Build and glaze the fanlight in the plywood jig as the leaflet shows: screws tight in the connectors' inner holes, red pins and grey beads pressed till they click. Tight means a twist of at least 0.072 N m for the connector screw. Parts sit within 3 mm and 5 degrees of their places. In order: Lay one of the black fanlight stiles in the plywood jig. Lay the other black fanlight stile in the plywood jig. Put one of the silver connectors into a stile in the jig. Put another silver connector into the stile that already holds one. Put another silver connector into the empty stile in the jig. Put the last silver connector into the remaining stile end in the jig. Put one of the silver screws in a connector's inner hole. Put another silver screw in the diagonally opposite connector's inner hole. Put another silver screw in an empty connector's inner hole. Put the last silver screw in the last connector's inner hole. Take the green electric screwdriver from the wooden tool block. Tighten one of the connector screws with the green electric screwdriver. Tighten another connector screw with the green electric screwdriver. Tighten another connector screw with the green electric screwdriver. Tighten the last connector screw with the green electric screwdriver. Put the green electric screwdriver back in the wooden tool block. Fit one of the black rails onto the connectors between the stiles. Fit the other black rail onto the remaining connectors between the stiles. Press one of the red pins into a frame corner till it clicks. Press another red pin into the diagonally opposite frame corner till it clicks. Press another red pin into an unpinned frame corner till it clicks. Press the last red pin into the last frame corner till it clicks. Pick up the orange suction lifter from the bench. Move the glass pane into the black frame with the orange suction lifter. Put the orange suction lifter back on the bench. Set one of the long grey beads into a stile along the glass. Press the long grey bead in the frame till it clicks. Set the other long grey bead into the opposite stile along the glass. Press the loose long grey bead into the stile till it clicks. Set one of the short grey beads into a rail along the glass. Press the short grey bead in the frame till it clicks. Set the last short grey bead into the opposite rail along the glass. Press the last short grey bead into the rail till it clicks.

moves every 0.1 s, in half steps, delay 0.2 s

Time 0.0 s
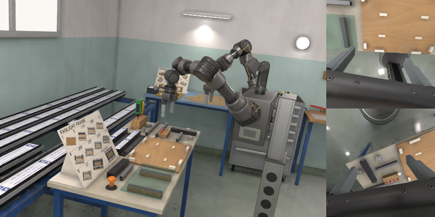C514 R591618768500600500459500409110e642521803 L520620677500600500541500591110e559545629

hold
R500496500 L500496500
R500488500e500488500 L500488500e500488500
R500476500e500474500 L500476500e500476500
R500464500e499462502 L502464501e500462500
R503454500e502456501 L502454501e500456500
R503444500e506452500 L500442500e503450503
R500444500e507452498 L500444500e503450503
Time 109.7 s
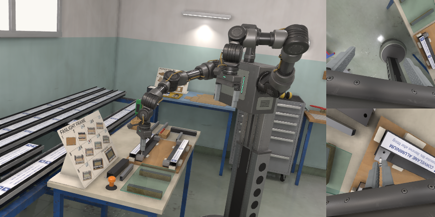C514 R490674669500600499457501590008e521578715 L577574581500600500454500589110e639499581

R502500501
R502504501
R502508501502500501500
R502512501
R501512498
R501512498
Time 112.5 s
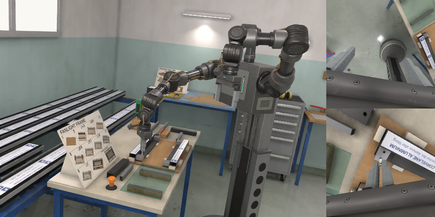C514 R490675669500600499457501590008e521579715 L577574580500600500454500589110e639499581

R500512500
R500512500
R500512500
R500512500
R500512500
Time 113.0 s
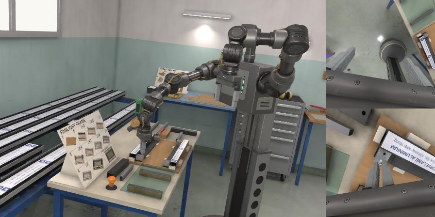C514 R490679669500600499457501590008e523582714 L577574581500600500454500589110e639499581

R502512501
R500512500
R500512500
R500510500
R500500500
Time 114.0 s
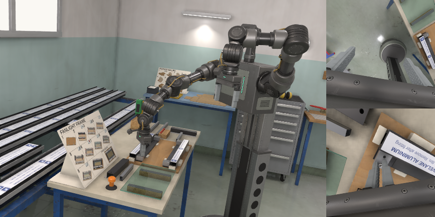C514 R490682669500600499457501590008e526585712 L577574581500600500454500589110e639499581

R500500500500500500510
R500500500500500500507
hold
hold
hold
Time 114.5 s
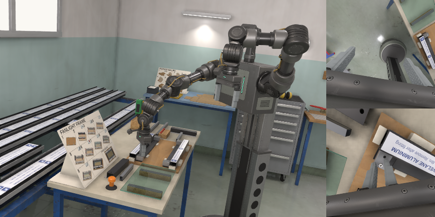C514 R490682669500600499457501590015e526585712 L577574581500600500454500589110e639499581

R500482503
R499460504501500498540
R496448523503504500540
R496454549500506500540
R491458579500510500527
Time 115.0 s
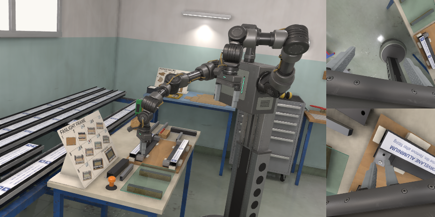C514 R490677669500600500457500590026e523582714 L577574580500600500454500589110e639499581

R486460603500514500500
R485462618500516500500
R485462621498514499500
R488462620500514497500
R488462618501516498500
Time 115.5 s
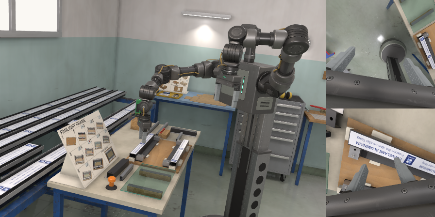C514 R487667692499600500467500594060e508572740 L577574581500600500454500589110e639499581

R486462619501516498500
R486462619501516498500e499466617
R485462621501516498500e504466610
R487462622501516498500e511456606
R486462619500516500500e516458605
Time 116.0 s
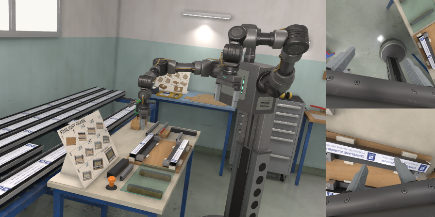C514 R483657722500600500480500598060e503565771 L577574580500600500454500589110e639499581

R486460619500514500500e525464601
R488462618501514498500e528476597
R486462619501516498500e534478596
R485462618500516500500e538478589
R485462618500514500500e540472580
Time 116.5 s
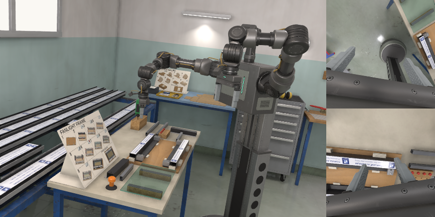C514 R480647753500600500493500600060e508556798 L577574581500600500454500589110e639499581

R486462619501514498500e541472573
R486464619501516498500e541478566
R486462616500516500500
R485462618502516501500
R486466619502516501500
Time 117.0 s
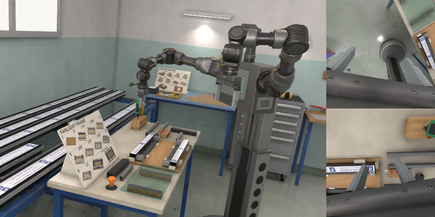C514 R476638783500600500507500600060e518550819 L577574581500600500454500589110e639499581

R486472619501516498500
R486482616501514498500
R487492609503514500500
R489498585502510501500
R491502563502508501500
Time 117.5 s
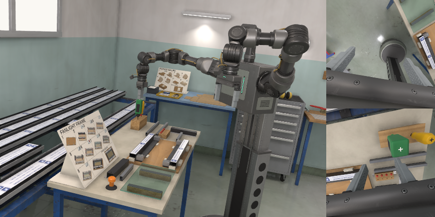C514 R472631813501600499520500598060e527550831 L577574581500600500454500589110e639499581

R495502535
R498502514
hold
hold
hold
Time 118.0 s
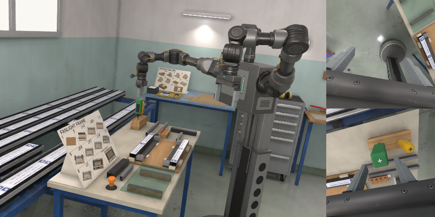C514 R471631824500600500525500597060e529551833 L577574581500600500454500589110e639499581

R500520497500502500500
R498544496
R500566497
R500576497
R500578500e491520489
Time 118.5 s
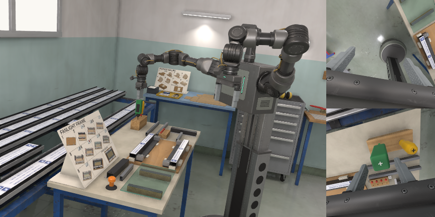C514 R471637823500600500526500597060e528552833 L577574581500600500454500589110e639499581

R500572500
R500556500
R503542500
R500520500
R500508500
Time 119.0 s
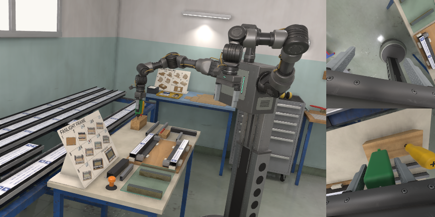C514 R471655823500600500526500597060e526558830 L577574581500600500454500589110e639499581

hold
R501498498500500500460
R500498500500500500460
R500500500500500500460
R500500500500500500460
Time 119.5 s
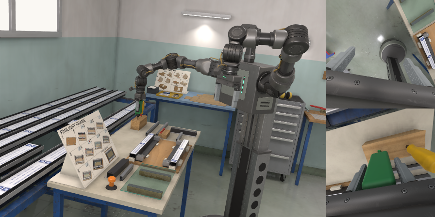C514 R471656823500600500526500597060e525559829 L577574581500600500454500589110e639499581

R500500500500500500460
R502500501500500500490
R502500501500500500490
R500500500500500500490
hold
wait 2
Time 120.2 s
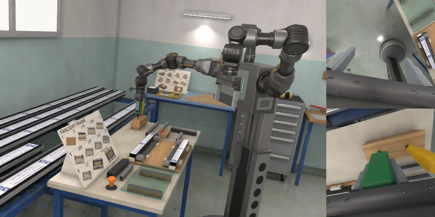C514 R471656823500600500526500597042e525559829 L577574581500600500454500589110e639499581

hold
R500472500
R500442500
R501412496
R502402488
R505420465499500502500
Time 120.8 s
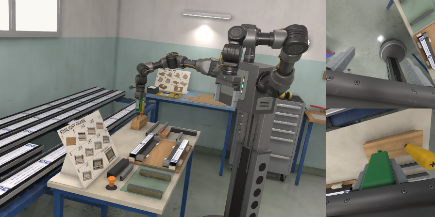C514 R471652823500600500526500597042e526557831 L577574581500600500454500589110e639499581

R507450438
R512480408
R513494385
R513500373e468486460
R515502367
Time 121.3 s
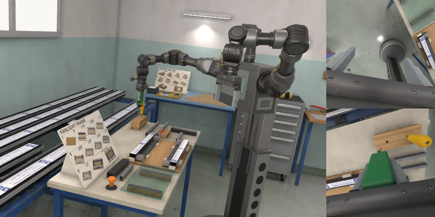C514 R472636812500600500526500597042e527552831 L577574581500600500454500589110e639499581

R518500366
R518502369
R517502371e457480427
R516502372e457476420
R515500369e458484413
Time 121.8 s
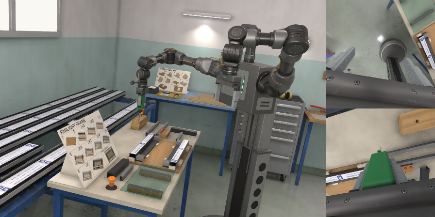C514 R476637780500600500526500597042e518550819 L577574581500600500454500589110e639499581

R517502371e461496407
R517502371e465498405
R517502371e468502398
R517502374e475500396
R517502374
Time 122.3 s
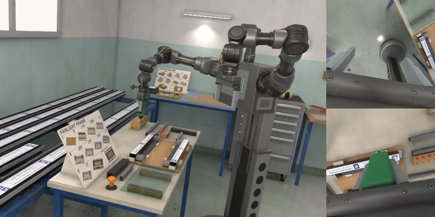C514 R480638747500600500526500597042e508547796 L577574581500600500454500589110e639499581

R516502372
R517500371
R517500371
R516500372
R517502371
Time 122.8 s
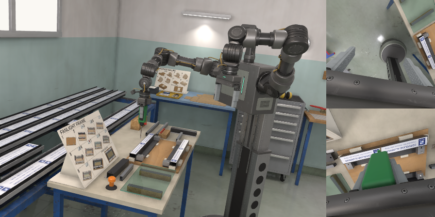C514 R484639715500600500526500597042e503548768 L577574581500600500454500589110e639499581

R517502374e526504376
R515506382
R513508394
R511514418
R505514447
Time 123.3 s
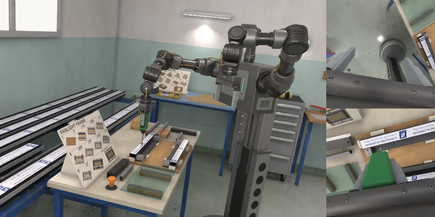C514 R488640683500600500526500597042e508550736 L577574580500600500454500589110e639499581

R502510476
hold
hold
hold
hold
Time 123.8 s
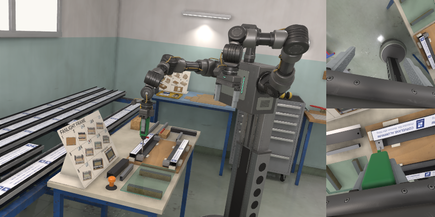C514 R490644670500600500526500597042e514554723 L577574580500600500454500589110e639499581

R504504495
R504510493
R504510495
R501502498
hold
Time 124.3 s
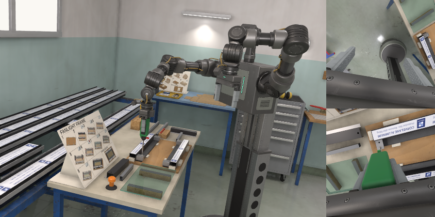C514 R490645669500600500526500597042e515555722 L577574580500600500454500589110e639499581

hold
R502500501
R500506500
R500512500
R500512500
R500516500
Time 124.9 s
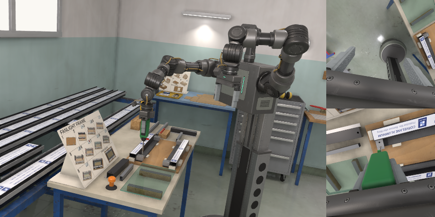C514 R490646669500600500526500597042e515556721 L577574581500600500454500589110e639499581

hold
R500514500
hold
hold
R500516500
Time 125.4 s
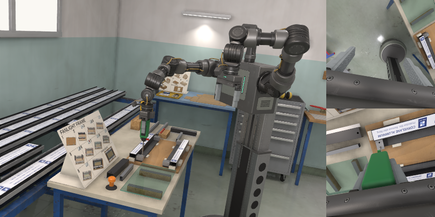C514 R491646669499600500526500597042e515556721 L578574581500600500454500589110e639499581

hold
R500514500
hold
hold
hold
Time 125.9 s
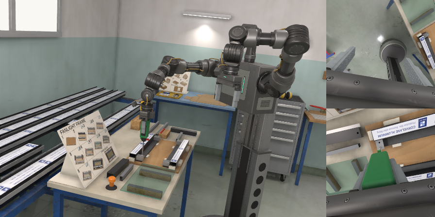C514 R491646669499600500526500597042e515557721 L578574581500600500454500589110e639499581

R500514500
hold
R500516500
hold
hold
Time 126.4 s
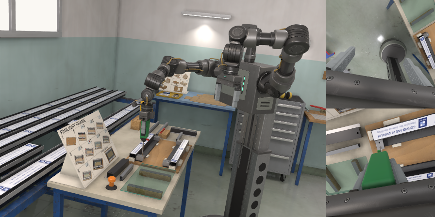C514 R490646669500600500526500597042e515557721 L578574581500600500454500589110e639499581

hold
hold
hold
hold
hold
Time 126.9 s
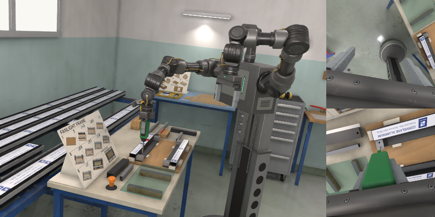C514 R490647669500600500526500597042e515557721 L578574581500600500454500589110e639499581

R500514500
hold
hold
R500514500
hold
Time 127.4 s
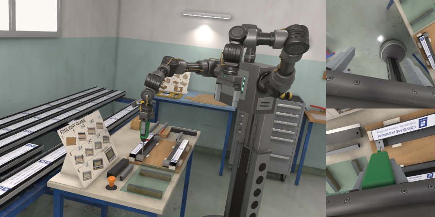C514 R491647669500600500526500597042e515557721 L578574581500600500454500589110e639499581

R500516500
hold
hold
hold
R499514502
